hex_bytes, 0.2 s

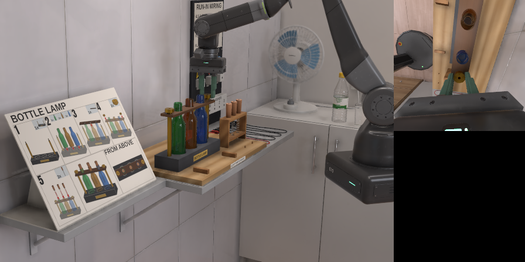R 41 374 1882, 0 100 0, -96 0 28, 27. Camera 586, 0 26 97, 100 -2 0

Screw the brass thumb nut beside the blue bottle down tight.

8097F78017F080EDA5FF6
